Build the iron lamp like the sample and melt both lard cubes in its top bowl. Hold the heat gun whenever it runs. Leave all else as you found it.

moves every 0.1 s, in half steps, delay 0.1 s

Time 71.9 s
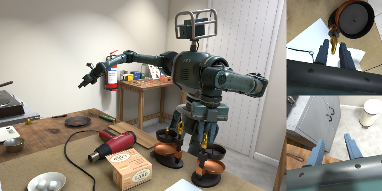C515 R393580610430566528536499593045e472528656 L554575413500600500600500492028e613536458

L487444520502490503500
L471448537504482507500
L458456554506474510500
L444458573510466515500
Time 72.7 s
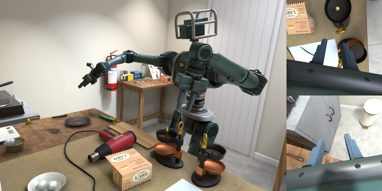C515 R393580610430566528536499593045e472528656 L534557440478597505591519538032e611535458

L420514602515450524500
L420526599512450523500
L421534596512450523500e489508497
L424542594512452523500e480510498
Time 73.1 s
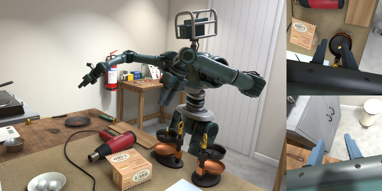C515 R393580610430566528536499593045e472529656 L516562461460592502566527570032e609537458

L425544591512452523500e467518497
L427548590514452522500e451522497
L428550589514454522500
L428550589512454523500
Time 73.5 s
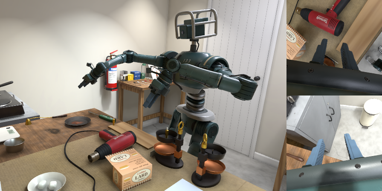C515 R393580610430566528536499593045e472528656 L500572481446584494533528590032e598541457

L430550588511454521500
L431550585511452521500
L429550587512452523500
L429548587512452523500
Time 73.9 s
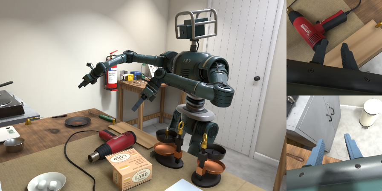C515 R393580610430566528536499593045e472528656 L485583500438576480496523597032e576552463

L432548587512452523500
L432550587512454523500e392554584
L433550586511454521500e394526587
L441544579510458520500e402498585
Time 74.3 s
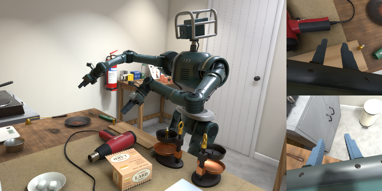C515 R393580610430566528536499593045e472529656 L470594519436568464460511591032e552563480

L450536567509464518500e418482577
L461528550508472514500e439480564
L473518533505482508500e460484546
L487510517502490503500e480490524
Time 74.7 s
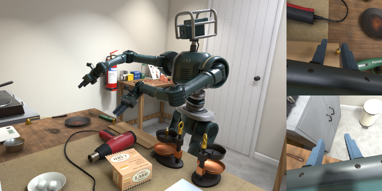C515 R393580610430566528536499593045e472528656 L461600530438564454441501581032e538559494

hold
hold
hold
L497516499502500499494e499494498
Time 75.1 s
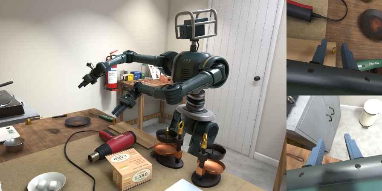C515 R393580610430566528536499593045e472529656 L461601531439563453440501580032e537559495

L492530498e493488504
L487538498e491488508
L487540498503500501500e490490511
L489536497e492494510
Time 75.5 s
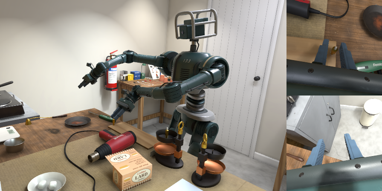C515 R393580610430566528536499593045e472528656 L459609530439564454440500580026e535557496

L492526498502500499474e494496509
L496514500e496498505
hold
L500500500
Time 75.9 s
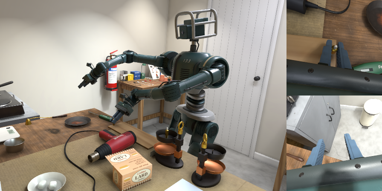C515 R393580610430566528536499593045e472529656 L457612530439565454440500580012e535556498

hold
hold
L500474500e493470497
L500444500e490444492
L500410500e493436488
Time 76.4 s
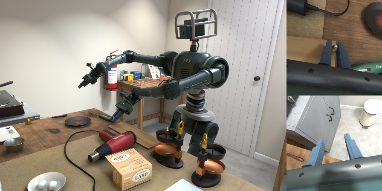C515 R393580610430566528536499593045e472528656 L457606530439565454440500580012e533550497

L499390498e499438484
L499374498e502434485
L499372498e501434490
L500372500e502432496
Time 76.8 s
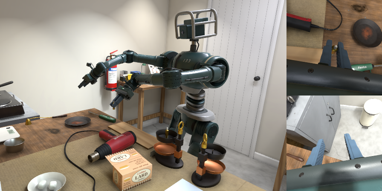C515 R393580610430566528536499593045e472528656 L457581530439565455440500580012e534536494

L500376500
L497388499
L497400499
L500428500
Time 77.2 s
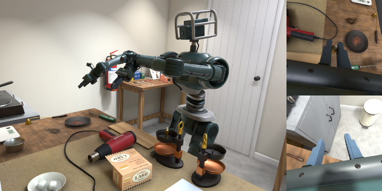C515 R393580610430566528536499593045e472529656 L458556530439565454440500580012e535524494

L500450500
L499476498
hold
hold
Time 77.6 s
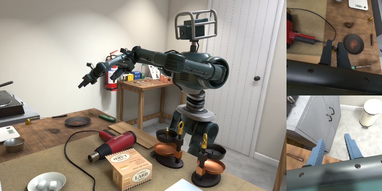C515 R393580610430566528536499593045e472529656 L457549530439565454440500580012e535521494

hold
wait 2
B501501505
B504503514
B507505524
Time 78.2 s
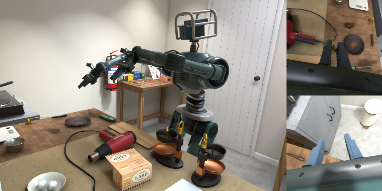C515 R393580606430566526534499594045e470529653 L458549528440565453438500579012e536521493

B509508533
B512510542
B514512551
B516514558
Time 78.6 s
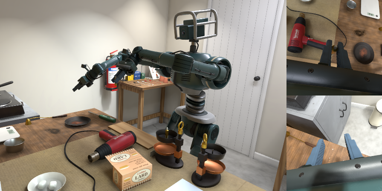C515 R390580576427566518523499597045e461529633 L465549507446565446429500571012e546521482

B517516565
B519517570
B520518574
B521519578
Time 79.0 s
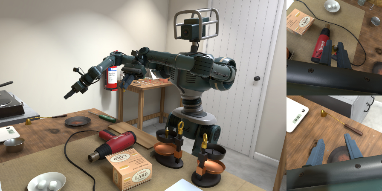C515 R394580526425566502502499600045e452529597 L481550473458565436416500555012e566521466

B521520581
B521520581
B521520580
B521519579
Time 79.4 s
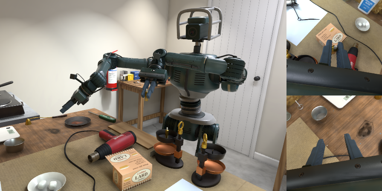C515 R412580470427566484478499598045e451529552 L509550440475565428406500533012e594521453

B521519577
B520518573
B518517569
B516515562
